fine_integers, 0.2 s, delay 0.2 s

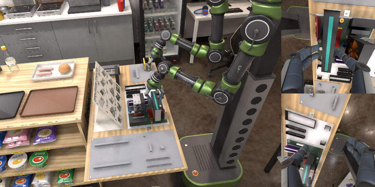R 389 -318 193, 0 0 -100, -91 -40 0, 102, tips 0 -60 145, 12 59 146, -12 59 146. L 444 -45 142, -7 -1 -100, 100 0 -7, 46, tips 0 32 145, 12 -31 146, -12 -31 147. Base. Camera 614 963 1068, -6 -75 -65, -99 11 -4
38934,-31751,19340,-26304,17130,-57,10217,0,-6029,14506,1152,5908,14648,-1151,5887,14645,44429,-4488,14205,-21897,-21940,810,4556,0,3192,14536,1152,-3095,14647,-1151,-3053,14655,0,0,0

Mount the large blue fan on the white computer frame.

38947,-31754,19320,-26305,17132,-62,9575,0,-5529,14506,1152,5407,14648,-1152,5387,14645,44324,-3983,14709,-21695,-22126,820,4586,0,3141,14547,1152,-3050,14655,-1152,-3041,14662,0,11,2
